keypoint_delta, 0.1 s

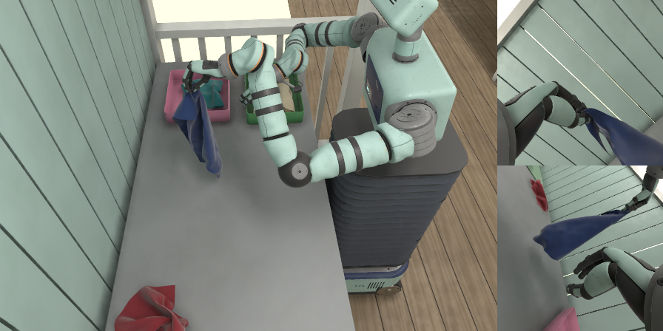R -17 873 1020, -54 84 2, -65 -41 -64, 21, tips 13 23 105, 18 56 106, 3 56 105. L -164 651 824, -50 87 5, 87 50 -3, 0, tips 12 -31 105, 18 -42 105, 3 -40 107. Base. Camera 1067, -1 76 65, 100 2 0

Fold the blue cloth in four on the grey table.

R506506475484486525483485513t500500500m500500500 L501500513499499491499499488t501485494i500509497m501506497 B500500500
